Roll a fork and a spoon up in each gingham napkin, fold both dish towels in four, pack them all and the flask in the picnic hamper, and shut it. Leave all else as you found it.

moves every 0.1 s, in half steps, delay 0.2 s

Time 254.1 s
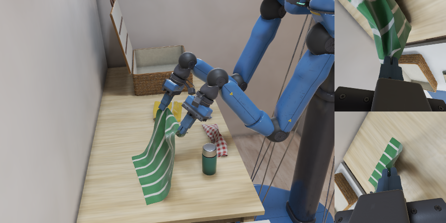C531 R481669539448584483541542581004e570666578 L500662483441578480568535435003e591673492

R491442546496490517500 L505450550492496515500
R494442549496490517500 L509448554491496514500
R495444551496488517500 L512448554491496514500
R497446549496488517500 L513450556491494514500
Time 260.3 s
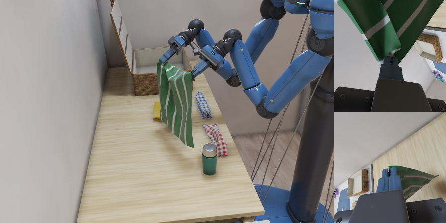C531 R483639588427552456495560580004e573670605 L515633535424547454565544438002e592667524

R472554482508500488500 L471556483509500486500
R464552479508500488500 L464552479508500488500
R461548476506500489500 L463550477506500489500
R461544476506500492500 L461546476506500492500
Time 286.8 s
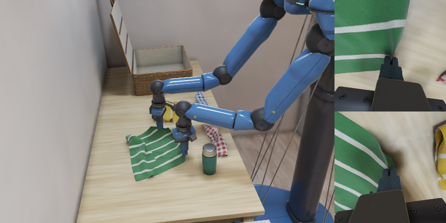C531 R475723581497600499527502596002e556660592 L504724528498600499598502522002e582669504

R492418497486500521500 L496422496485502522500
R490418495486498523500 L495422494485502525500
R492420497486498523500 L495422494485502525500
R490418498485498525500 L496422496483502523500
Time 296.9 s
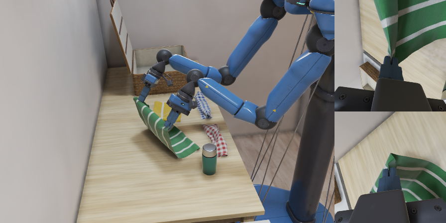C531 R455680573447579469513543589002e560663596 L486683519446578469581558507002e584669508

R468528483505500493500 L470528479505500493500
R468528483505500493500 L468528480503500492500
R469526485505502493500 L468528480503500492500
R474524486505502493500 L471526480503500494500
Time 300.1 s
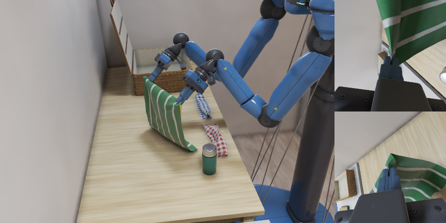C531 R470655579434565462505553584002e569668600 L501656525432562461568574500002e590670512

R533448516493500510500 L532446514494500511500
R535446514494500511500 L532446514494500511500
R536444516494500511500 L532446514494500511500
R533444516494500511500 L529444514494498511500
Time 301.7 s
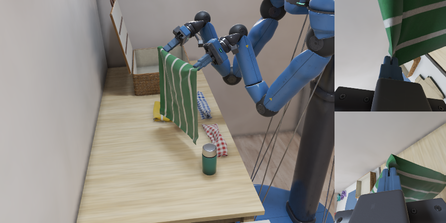C531 R488624587422544455492563577002e570668607 L518624534421541454551585490002e592666526

hold
hold
hold
hold
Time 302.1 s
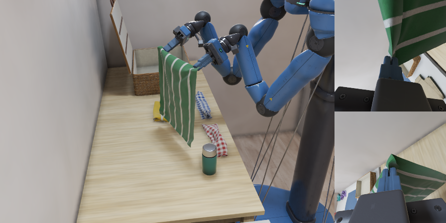C531 R488624587422544455492563577002e570668607 L518624534421541454551585490002e592666526

hold
hold
hold
hold
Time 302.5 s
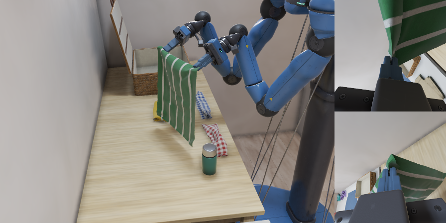C531 R488624587422544455492563577002e570668607 L518624534421541454551585490002e592666526

hold
hold
hold
hold
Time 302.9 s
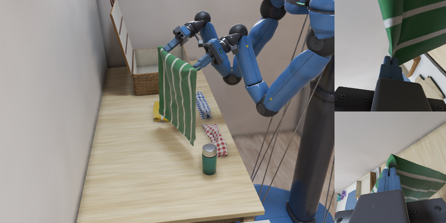C531 R488624587422544455492563577002e570668607 L518624534421541454551585490002e592666526

hold
hold
hold
hold
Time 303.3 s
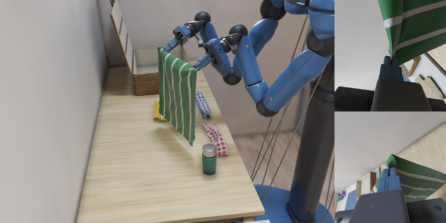C531 R488624587422544455492563577002e570668607 L518624534421541454551585490002e592666526

hold
hold
hold
hold
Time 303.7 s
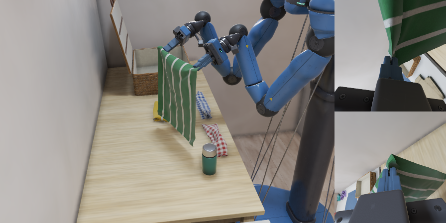C531 R488624587422544455492563577002e570668607 L518624534421541454551585490002e592666526

hold
hold
hold
R499514499 L501514499501500499500
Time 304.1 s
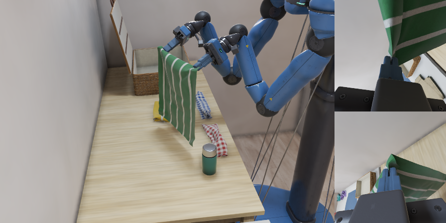C531 R488624587422544455492563577002e570668607 L518624534421541454551585490002e592666526

R499532499500500497500 L499530499503502494500
R497546497502500496500 L496542496505502493500
R492552494503502494500 L493550493506500492500
R481552488505502490500 L484552488508500488500
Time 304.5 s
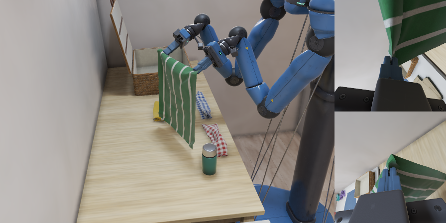C531 R487628587423546455493563577002e573670606 L518629534422544455553584491002e593667525

R470548482508500488500 L470548482508500485500
R461540479508500488500 L461540479508500488500
R459534476506500489500 L459534476506500489500
R457530474505500490500 L457530474506500489500
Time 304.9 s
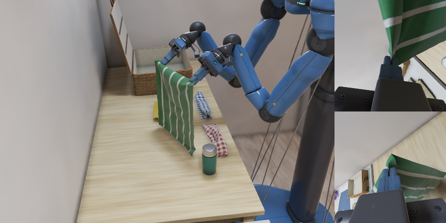C531 R482640584427553458497560580002e576671603 L513640531427553458560580495002e593669519

R456528476506500492500 L454526474506500492500
R456526476505500493500 L456528476505500493500
R459530476505500493500 L459532476505500493500
R460534477505502493500 L461534476505502493500
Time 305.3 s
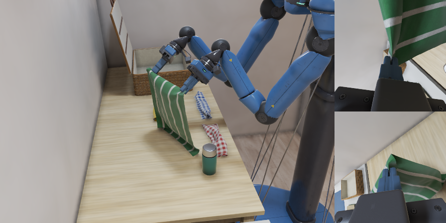C531 R471647577431561460502556583002e568668600 L502647524431561460567574499002e588669515

R463536477505502493500 L461536476505502493500
R464538479505500493500 L463538477503500492500
R464540479505500493500 L464540479503500492500
R464540479505500493500 L464542479505500493500
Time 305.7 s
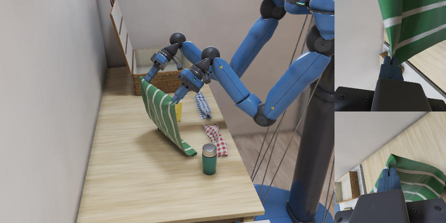C531 R462656572435566462505553584002e564665597 L493656519435566462571570501002e585668512

R465542480505500493500 L464542479505500493500
R465542480505500493500 L465542480505500493500
R465542480505500493500 L465542480505500493500
R465542480505500493500 L467542479506500492500
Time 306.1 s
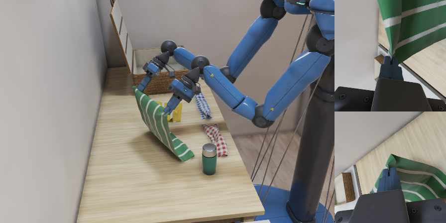C531 R455664568439570464508550586002e561663595 L486664515439570464575567503002e583668509

R467542482505502493500 L468542480506500492500
R468542480505502493500 L467544482505500493500
R470544482506500492500 L467544482505500493500
R468544483505500493500 L470544482505500493500
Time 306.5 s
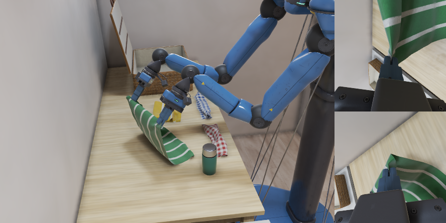C531 R448674564443575467511547588002e556660593 L478674511443575467578562506002e579667507

R470544482505500493500 L471546483505500493500
R474542483505500493500 L472542485505500493500
R477536486503500494500 L475536485503502494500
R482530489503500494500 L481530488502502496500
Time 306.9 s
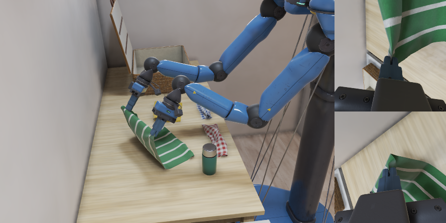C531 R440684560447579469513543589002e550654590 L471684507447580470582557508002e575665505

R488522492 L488522492502500496500
R493510495 L494510497
hold
hold
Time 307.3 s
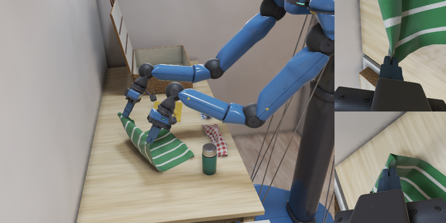C531 R437690557450582471515541590002e545649588 L467690504450582471584554508002e572663503

hold
hold
R512502510503500494500 L512502508503500494500
R526506519506500489500 L526504517505500490500
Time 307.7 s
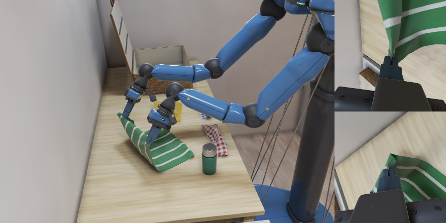C531 R437690557450581471515541590002e544649588 L467690504450582471584554508002e572663503

R539510527509500486500 L540508526508500488500
R548514535511502485500 L548514532509498483500
R551518535511502482500 L550518533511498482500
R548522535511500482500 L548520532511500482500
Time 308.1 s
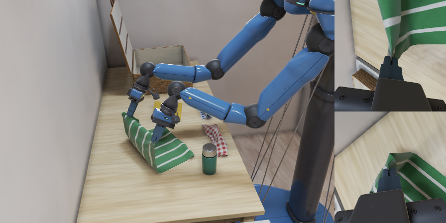C531 R444693563458587476518534592002e547652589 L475693510458587476588546512002e574664504

R547528533511500482500 L544526530511500482500
R545530532511500482500 L540532529511500482500
R545534532511500482500 L540536529509500481500
R544536530511500482500 L541536527508500482500
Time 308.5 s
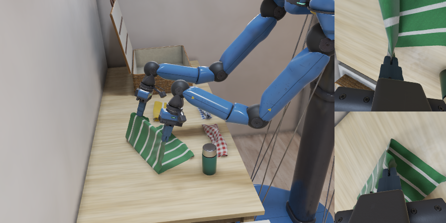C531 R454697569469593482522526594002e550655591 L484697516468593482593534515002e576665505

R544538530511500482500 L540536526509500483500
R544538530509500483500 L539538527512500484500
R540536529509500483500 L537538526509500483500
R539536527511500485500 L536536524509500483500
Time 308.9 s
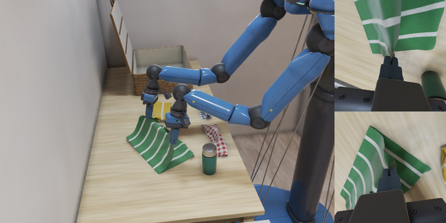C531 R464706576481598489525515596002e553657592 L493706522481598489596521516002e578667505

R539536524509500486500 L534536523509500486500
R533534521508500488500 L529532520508500488500
R526526517506500489500 L525526515506500489500
R519518512506500492500 L518518511506500492500
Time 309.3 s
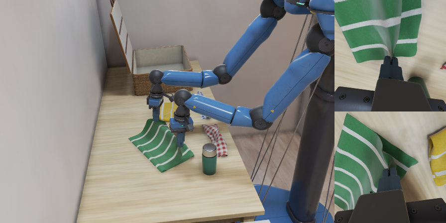C531 R472714582492600495526506596002e556660593 L500714527492600496598509517002e580668505

R510510507 L510510505
hold
hold
hold
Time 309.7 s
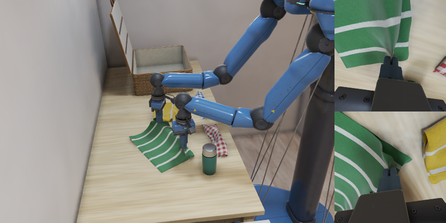C531 R475717584497600499526502597002e556660593 L503717529497600499598503518002e581668505

L500500500499500499500
R500502500 L501504501
R501510501500500497500 L506510503500500497500
R501520501502500496500 L510518505
R500526500503500497500 L510526505502500496500
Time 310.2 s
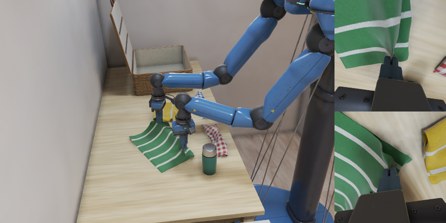C531 R475718584497600499526502597002e556660593 L504718529498600498598503518002e580668505

R500530500503500497500 L508530503
R499530499 L504530502501500499500
R499528499 L503530500
R499522499 L500522500
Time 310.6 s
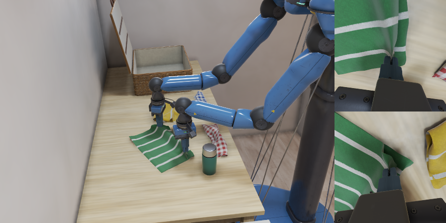C531 R475724584500600500526500597002e555659593 L505724530500600499598500518002e581668505

R500512500 L500512500
R500504500
hold
hold
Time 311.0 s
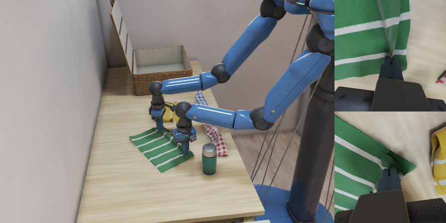C531 R475728584500600500526500597002e554658593 L505728530500600500598500518002e581668505

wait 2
R500502500
R500504500
hold
R500504500
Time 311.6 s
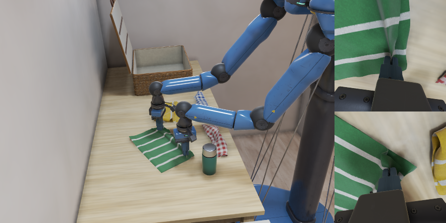C531 R475729584500600500526500597002e553658593 L505728530500600500598500518002e581668505

hold
R500502500
hold
hold
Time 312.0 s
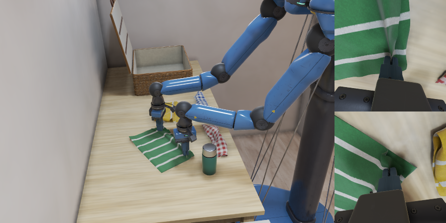C531 R475730584500600500526500597002e553658593 L505728530500600500598500518002e581668505

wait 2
R499500501500500500536 L503504500500500500540
R501500504 L507502502
R502500509 L515502502
R502500511 L521502502
R504500510 L520500504
R504500507 L514498503
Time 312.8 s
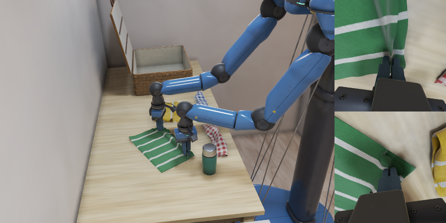C531 R475730585500600500526500597002e554658593 L507728531500600500598500518015e583669505

hold
L503500500
R500500500
hold
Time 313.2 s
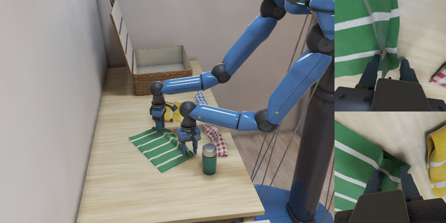C531 R476730586500600500526500597038e554659594 L510728531500600500598500518042e585670504

hold
R501474501500500500506 L500474500
R500450500 L500450500500502500500
R501446499500496500500 L499448499500506500500
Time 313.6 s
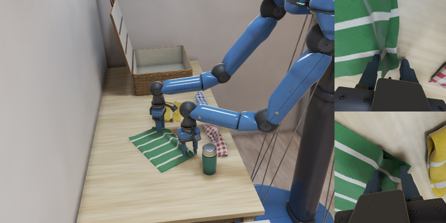C531 R476729586500600500526500597038e554659594 L510728531500600500598500518042e585670504

R504454496500492500500 L497458497500514500500
R510466488500488500500 L490468493500522500500
R516478479500484500500 L484478485500528500500
R524484470500482500500 L475486479500530500500
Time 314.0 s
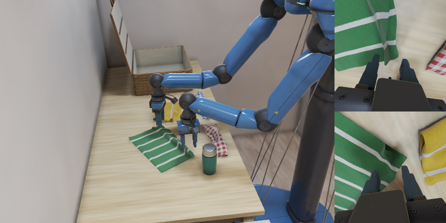C531 R476718586500600500522500598044e556660594 L509717531500600500600500510042e584670504

R529484460500482500500 L468488475499530499500
R534488455499482499500 L464490470499530499500
R536490451499482499500 L462490470500530500500
R537492449500484500500 L460492471501530501500
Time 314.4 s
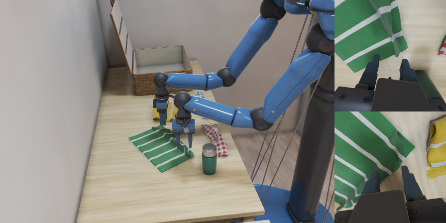C531 R482714578500600500509500600044e560663592 L503714526500600499599500487042e580668504

R536494448500484500500 L461494473501530501500
R536498448500482500500 L463496477500530500500
R533498448500480500500 L465498480500530500500
R534500442499476499500 L465500483500530500500
